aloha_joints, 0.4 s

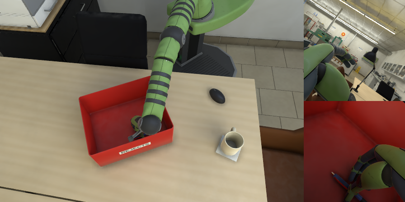R joints 53 67 0 27 145 -92 -43, 434 -854 19, 9 -1 -100, -99 5 -10, 27, tips 15 20 147, 23 61 143, 6 62 143. L joints 2 20 -10 137 -69 -74 76, 515 84 371, 5 -98 -18, -92 2 -40, 118, tips 15 27 141, 23 -110 144, 6 -110 144. Torso joints 461. Camera 837 -1009 978, -46 27 -84, 58 81 -6
[0.029, 0.348, -0.178, 2.386, -1.208, -1.283, 1.332, 1.00, 0.015, 0.027, 0.141, 0.023, -0.110, 0.144, 0.006, -0.110, 0.144, 0.917, 1.176, -0.003, 0.478, 2.529, -1.607, -0.749, 0.23, 0.015, 0.020, 0.147, 0.023, 0.061, 0.143, 0.006, 0.062, 0.143, 0.461]

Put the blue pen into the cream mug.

[0.028, 0.347, -0.178, 2.385, -1.207, -1.281, 1.333, 1.00, 0.015, 0.027, 0.141, 0.023, -0.110, 0.144, 0.006, -0.110, 0.144, 0.919, 1.182, -0.001, 0.476, 2.531, -1.601, -0.750, 0.12, 0.015, 0.028, 0.147, 0.023, 0.056, 0.144, 0.006, 0.054, 0.144, 0.461]
